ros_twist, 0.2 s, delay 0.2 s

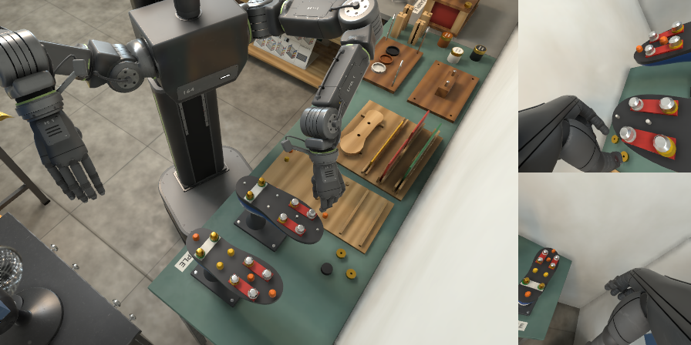R 434 -369 476, 0 0 -100, 100 0 0, 81, tips 13 -10 103, 18 89 104, 3 90 105, -11 90 102, -24 88 86. L 595 52 224, 0 0 -100, -96 28 0, 16, tips 13 -20 105, 13 -59 105, 5 -38 60, -8 -34 54, -18 -33 49. Base. Camera 891 -315 1015, -47 30 -83, 52 85 2

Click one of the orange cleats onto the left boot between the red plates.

right_twist: {linear: {x: 0.000, y: 0.003, z: 0.001}, angular: {x: 0.00, y: 0.00, z: 0.00}}
right_gripper: {position: 0.081}
right_thumb: {thumb_x: 0.000, thumb_y: 0.000, thumb_z: 0.000}
right_index: {index_x: 0.000, index_y: 0.000, index_z: 0.000}
right_middle: {middle_x: 0.000, middle_y: 0.000, middle_z: 0.000}
right_ring: {ring_x: 0.000, ring_y: 0.000, ring_z: 0.000}
right_little: {little_x: 0.000, little_y: 0.000, little_z: 0.000}
left_twist: {linear: {x: -0.033, y: 0.093, z: -0.197}, angular: {x: 0.01, y: -0.01, z: 0.18}}
left_gripper: {position: 0.016}
left_thumb: {thumb_x: 0.000, thumb_y: 0.000, thumb_z: 0.000}
left_index: {index_x: 0.000, index_y: 0.000, index_z: 0.000}
left_middle: {middle_x: 0.001, middle_y: 0.005, middle_z: 0.003}
left_ring: {ring_x: 0.000, ring_y: 0.000, ring_z: 0.000}
left_little: {little_x: 0.000, little_y: 0.000, little_z: 0.000}
cmd_vel: {linear: {x: 0.000, y: 0.000}, angular: {z: 0.00}}
